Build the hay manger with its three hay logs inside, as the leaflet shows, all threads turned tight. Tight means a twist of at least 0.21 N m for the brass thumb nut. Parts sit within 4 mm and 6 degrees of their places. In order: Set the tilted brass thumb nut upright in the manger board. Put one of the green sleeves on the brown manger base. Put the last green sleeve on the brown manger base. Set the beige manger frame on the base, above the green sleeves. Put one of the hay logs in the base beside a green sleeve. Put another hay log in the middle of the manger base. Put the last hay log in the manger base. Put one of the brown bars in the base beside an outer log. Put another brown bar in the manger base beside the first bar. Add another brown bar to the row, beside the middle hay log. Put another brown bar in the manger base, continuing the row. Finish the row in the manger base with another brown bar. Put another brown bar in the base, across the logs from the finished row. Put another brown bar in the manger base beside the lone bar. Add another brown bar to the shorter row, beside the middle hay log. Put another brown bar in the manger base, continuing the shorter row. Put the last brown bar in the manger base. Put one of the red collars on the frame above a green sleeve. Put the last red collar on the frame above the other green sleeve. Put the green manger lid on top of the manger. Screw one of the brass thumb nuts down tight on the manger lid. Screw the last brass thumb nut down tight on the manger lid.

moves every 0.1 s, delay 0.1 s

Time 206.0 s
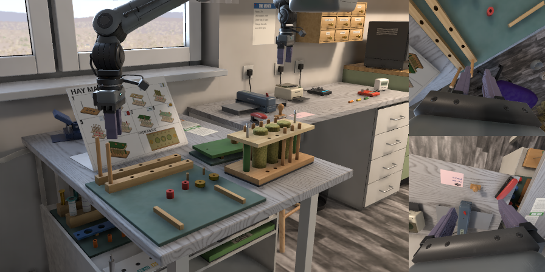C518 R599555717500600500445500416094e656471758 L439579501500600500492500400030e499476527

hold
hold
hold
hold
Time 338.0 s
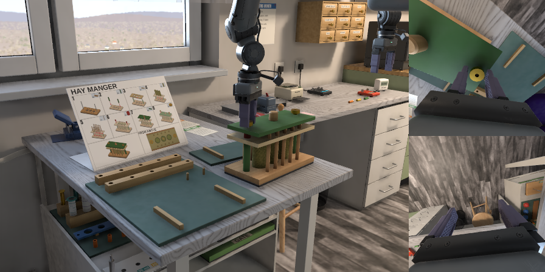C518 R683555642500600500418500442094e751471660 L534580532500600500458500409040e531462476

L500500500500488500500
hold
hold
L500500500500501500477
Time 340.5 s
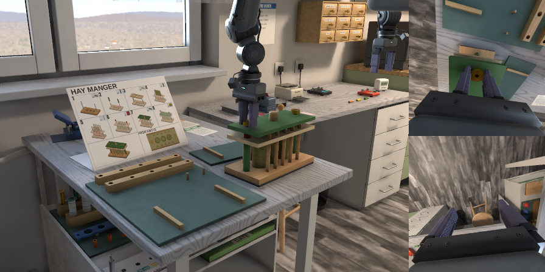C518 R683555642500600500418500442094e751471660 L535580532500600500442500582029e531462475

L500500500500555500500
L500500500500555500500
L499500500500555500500
L499500500500554500500
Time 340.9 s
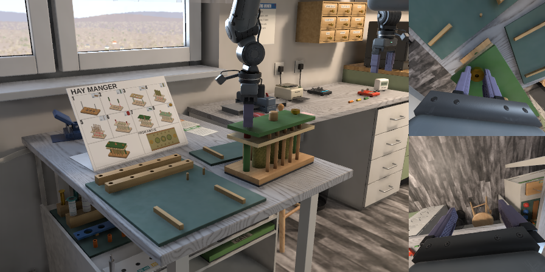C518 R683555642500600500418500442094e751471660 L535580532500600500522500598029e531462475

L500500500500554500500
L500500501500555500500
L500500501500555500500
L500500501500554500500
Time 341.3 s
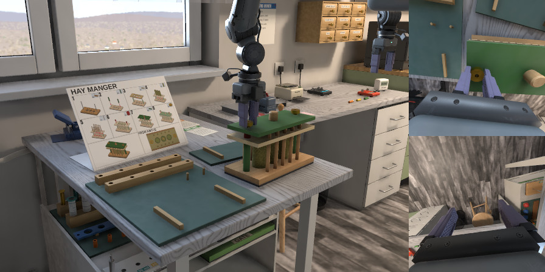C518 R683555642500600500418500442094e751471660 L535580532500600500587500549029e531462476

L500500501500554500500
L500500501500555500500
L500500501500555500500
L500500501500555500500
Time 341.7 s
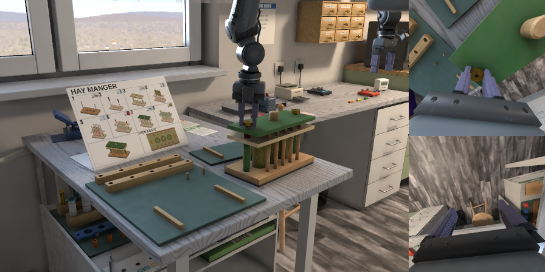C518 R683555642500600500418500442094e751471660 L535580532500600500595500469029e531463476

L500500501500550500500
L500500501500541500500
L500500501500527500500
L500500501500512500500
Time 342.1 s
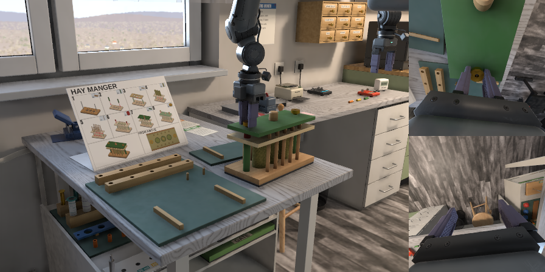C518 R683555642500600500418500442094e751471660 L535580532500600500554500416029e531463476

hold
hold
L500500501500499500511
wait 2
L500500501500500500500
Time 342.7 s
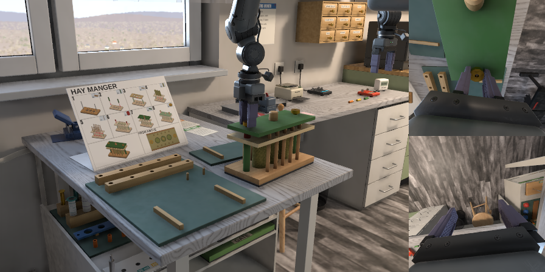C518 R683555642500600500418500442094e751471660 L534580532500600500549500413029e531463476

hold
hold
L500500499500497500500
L500500499500486500500
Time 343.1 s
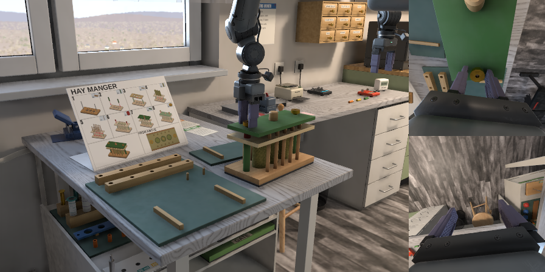C518 R683555642500600500418500442094e751471660 L535580533500600500550500413040e531463476

L500500499500472500500
L500500500500459500500
L500500500500450500500
L500500500500446500500
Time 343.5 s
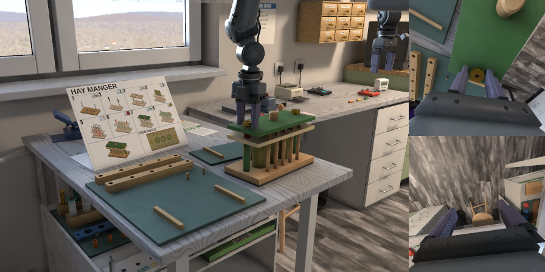C518 R683555642500600500418500442094e751471660 L534580532500600500585500447040e531463476

L500500500500446500500
L500500500500446500500
L500500500500446500500
L500500500500445500500
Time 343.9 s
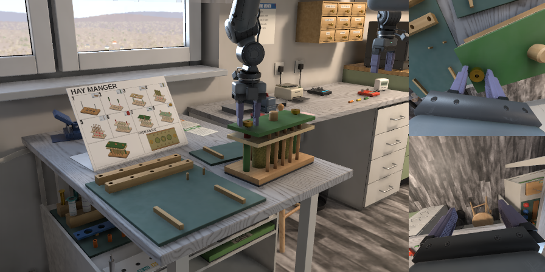C518 R683555642500600500418500442094e751471660 L534580532500600500596500526040e531463476

L500500500500445500500
L500500500500446500500
L500500500500446500500
L500500500499445500500
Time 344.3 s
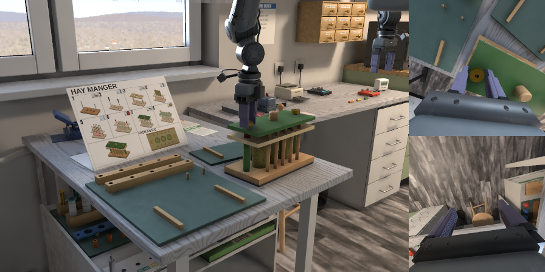C518 R683555642500600500418500442094e751471660 L534580532500600500545500589040e531462475

L500500500499445500500
L500500501500446501500
L500500500500446501500
L500500499500446500500
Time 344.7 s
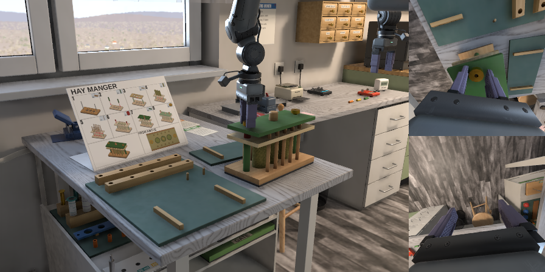C518 R683555642500600500418500442094e751471660 L534580533500600500474500597040e531463476

L500500500500445500500
L500500500500445500500
L500500500500446500500
L500500500500446500500
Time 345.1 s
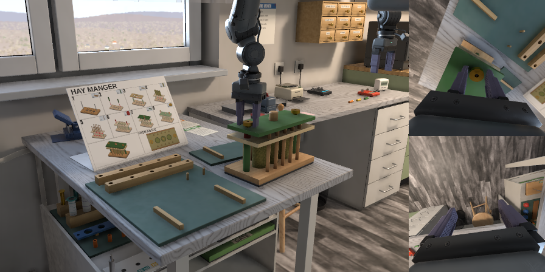C518 R683555642500600500418500442094e751471660 L535580532500600500407500536040e531463476

L500500500500446500500
L500500500500445500500
L500500500500445500500
L500500500500446500500
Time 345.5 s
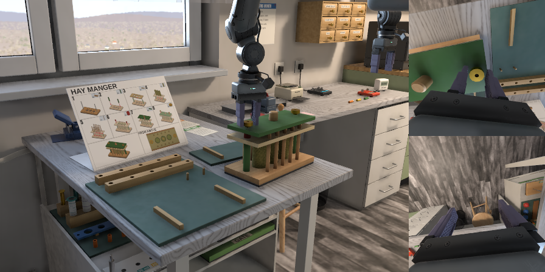C518 R683555642500600500418500442094e751471660 L534580532500600500410500456040e531463476

L500500500500447500500
L500500500500455500500
L500500500500465500500
L500500500500480500500
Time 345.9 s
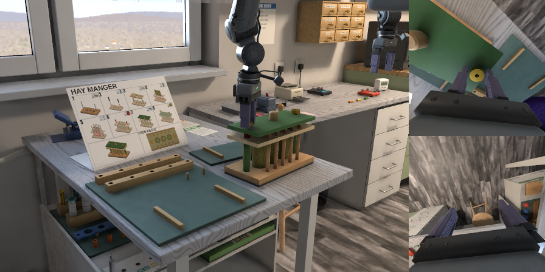C518 R683555642500600500418500442094e751471660 L534580532500600500463500407040e531463476

hold
hold
L500500500500500500477
hold
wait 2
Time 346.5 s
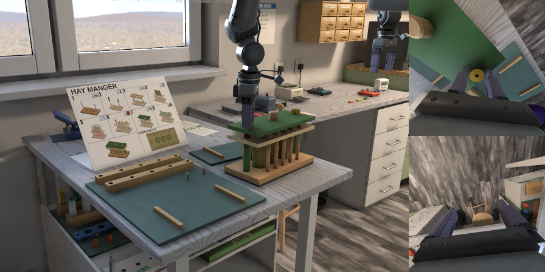C518 R683555642500600500418500442094e751471660 L534580532500600500474500403040e531463476

hold
hold
L500500500500503500500
L500500500500514500500
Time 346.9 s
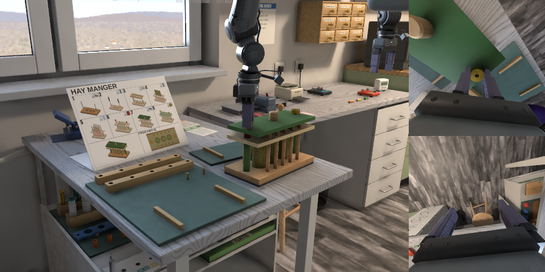C518 R683555642500600500418500442094e751471660 L534580532500600500473500404029e531463476

L500500500500528500500
L500500500500541500500
L500500500500550500500
L500500500500554500500
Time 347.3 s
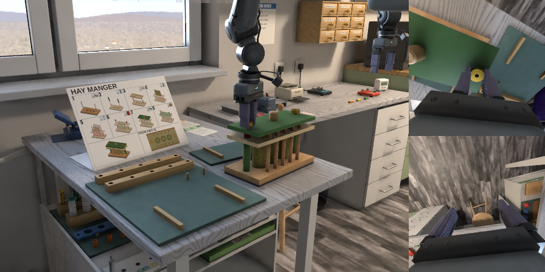C518 R683555642500600500418500442094e751471660 L534580532500600500431500427029e531463476

L500500500500554500500
L500500500500554500500
L500500500500555500500
L500500500500555500500
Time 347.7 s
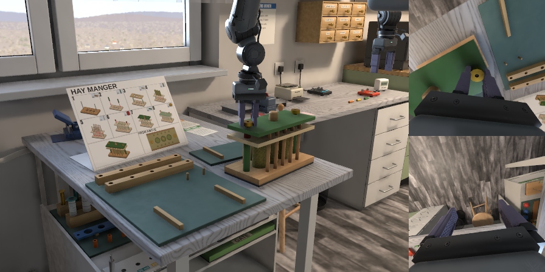C518 R683555642500600500418500442094e751471660 L535580532500600500400500502029e531463476

L500500500500554499500
L500500500500554499500
L500500500500554500500
L500500500500555500500
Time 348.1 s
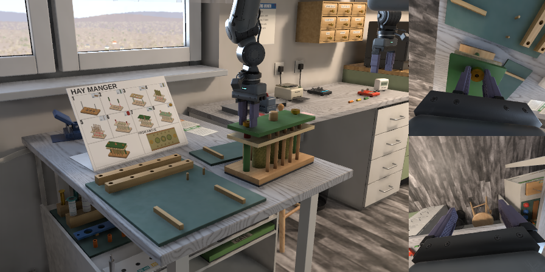C518 R683555642500600500418500442094e751471660 L535580532500600500434500575029e531463476

L500500500500555500500
L499500500500554500500
L499500500499554500500
L499500500499555500500
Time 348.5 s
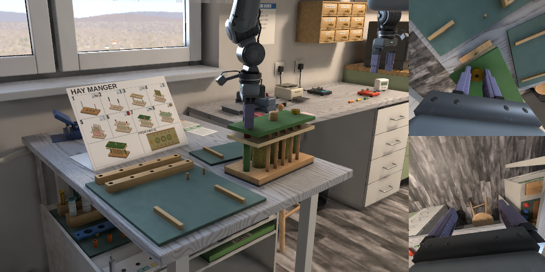C518 R683555642500600500418500442094e751471660 L535581532500600500511500599029e531462475

L499500500500555500500
L499500500500554500500
L500500501500554500500
L500500501500555500500
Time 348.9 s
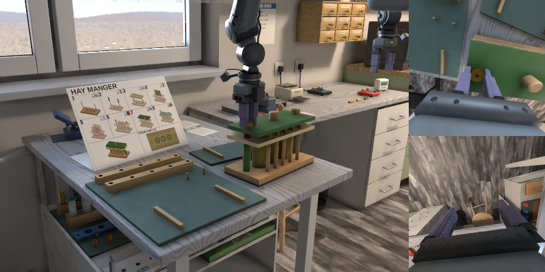C518 R683555642500600500418500442094e751471660 L535581532500600500581500559029e531462476

L500500501500555500500
L500500501500554500500
L500500501500554500500
L500500501500555500500
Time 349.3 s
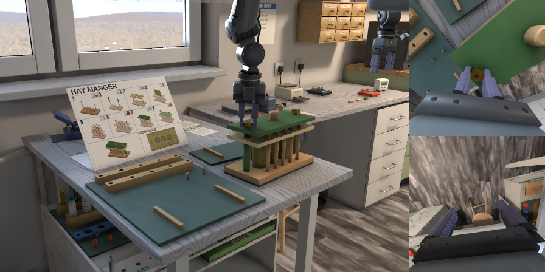C518 R683555642500600500418500442094e751471660 L535581532500600500598500480029e531463476

L500500501500553500500
L500500501500545500500
L500500501500535500500
L500500501500520500500
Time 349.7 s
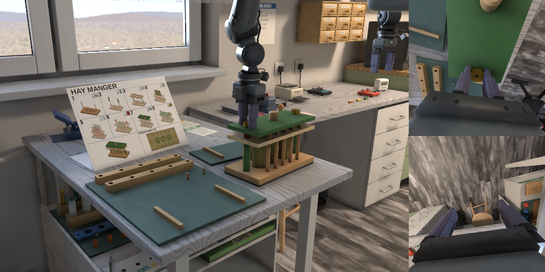C518 R683555642500600500418500442094e751471660 L534581532500600500560500420029e531463476

hold
hold
L500500501500500500511
hold
hold
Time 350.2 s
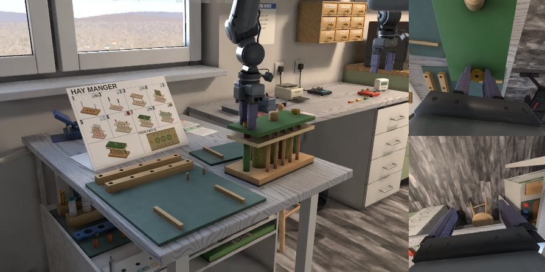C518 R683555642500600500418500442094e751471660 L534581532500600500549500413029e531463476

hold
hold
hold
L500500499500497500500
L500500499500486500500
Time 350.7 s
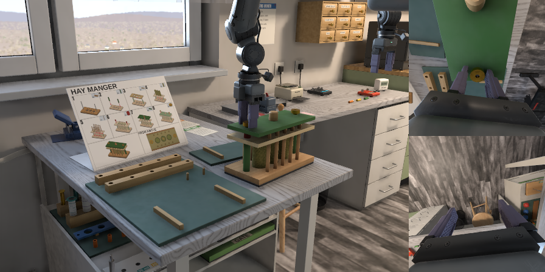C518 R683555642500600500418500442094e751471660 L534581533500600500550500413040e531463476

L500500499500472500500
L500500500500459500500
L500500500500450500500
L500500500500446500500
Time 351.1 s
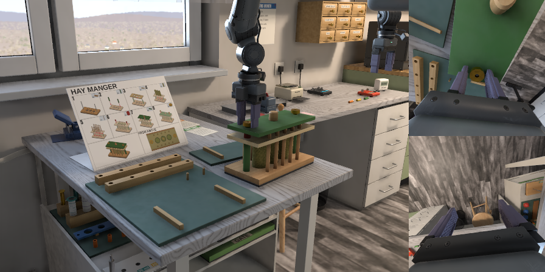C518 R683555642500600500418500442094e751471660 L534581532500600500579500439040e531463476

L500500500500446500500
L500500500500445500500
L500500500500445500500
L500500500500446500500
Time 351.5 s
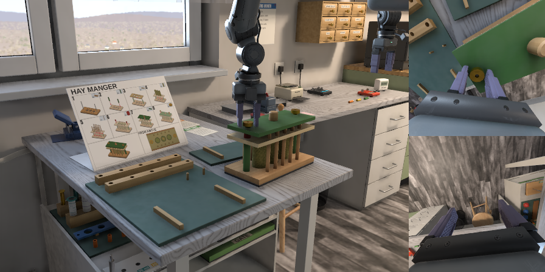C518 R683555642500600500418500442094e751471660 L534581532500600500599500517040e531463476

L500500500500446500500
L500500500500445500500
L500500500499445500500
L500500500499446500500
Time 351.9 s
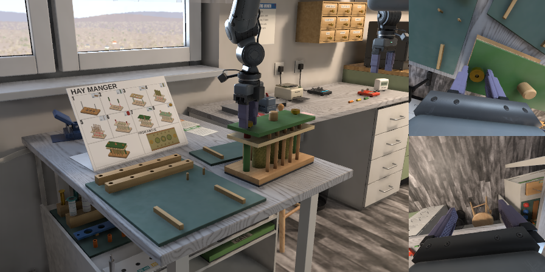C518 R683555642500600500418500442094e751471660 L534581532500600500554500584040e531463476

L500500501500446500500
L500500500500445501500
L500500499500445501500
L500500500500446500500
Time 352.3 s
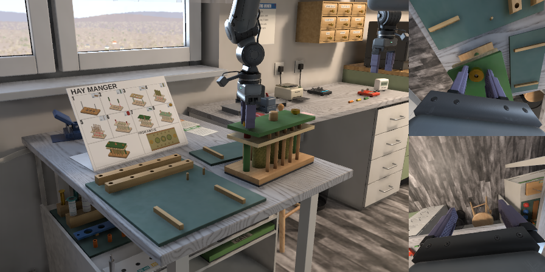C518 R683555642500600500418500442094e751471660 L534581532500600500473500596040e531463476

L500500500500446500500
L500500500500446500500
L501500500500445500500
L500500500500445500500
